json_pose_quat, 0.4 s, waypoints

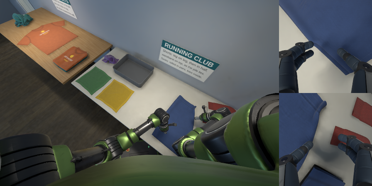R 300 -549 904, 27 -29 -92, 3 -95 31, 57, tips 0 -38 146, 12 36 147, -12 37 147. L 275 -239 904, 26 -35 -90, -95 9 -31, 54, tips 0 36 145, 12 -35 146, -12 -35 147. Base. Camera 97 -10 1781, 48 -5 -87, -11 -99 0
{"right": {"position": [0.300, -0.549, 0.904], "rotation": [0.153, 0.979, 0.035, 0.131], "gripper": 0.057, "thumb": [0.000, -0.038, 0.146], "index": [0.012, 0.036, 0.147], "middle": [-0.012, 0.037, 0.147]}, "left": {"position": [0.275, -0.239, 0.904], "rotation": [0.014, 0.635, -0.739, 0.223], "gripper": 0.054, "thumb": [0.000, 0.036, 0.145], "index": [0.012, -0.035, 0.146], "middle": [-0.012, -0.035, 0.147]}, "base": [0.000, 0.000, 0.000]}

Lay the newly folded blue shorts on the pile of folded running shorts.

{"right": {"position": [0.255, -0.493, 0.888], "rotation": [0.212, 0.934, 0.262, 0.120], "gripper": 0.062, "thumb": [0.000, -0.041, 0.146], "index": [0.012, 0.039, 0.147], "middle": [-0.012, 0.039, 0.147]}, "left": {"position": [0.348, -0.275, 0.888], "rotation": [-0.062, 0.427, -0.865, 0.255], "gripper": 0.061, "thumb": [0.000, 0.040, 0.145], "index": [0.012, -0.039, 0.146], "middle": [-0.012, -0.039, 0.147]}}
